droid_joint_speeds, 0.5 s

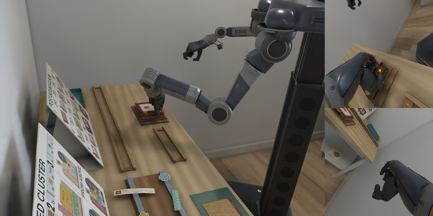R joints 105 75 -101 110 82 -33 -36, 436 -396 141, 33 -17 -93, 83 53 20, 20, tips 16 23 106, 17 72 107, 6 44 74, -10 40 66, -21 39 59. L joints 10 33 -13 71 45 -100 -81, 496 110 31, 1 0 -100, 2 100 0, 8, tips 19 -30 106, 19 -62 107, 6 -45 63, -10 -42 56, -22 -41 51. Torso joints 590. Base. Camera 235 1258 639, 19 -88 -44, -97 -23 4

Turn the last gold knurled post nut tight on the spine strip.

[0.00, 0.00, 0.00, 0.00, 0.00, 0.00, 0.00, 0.80, 0.000, 0.000, 0.000, 0.000, 0.000, 0.000, 0.000, 0.000, 0.000, 0.000, 0.000, 0.000, 0.000, 0.000, 0.000, -0.01, -0.14, 0.05, 0.21, -0.10, 0.14, 0.32, 0.88, 0.003, 0.019, 0.007, -0.001, -0.021, 0.008, 0.000, 0.000, 0.000, 0.000, 0.000, 0.000, 0.000, 0.000, 0.000, 0.000, 0.000, 0.000, 0.000]
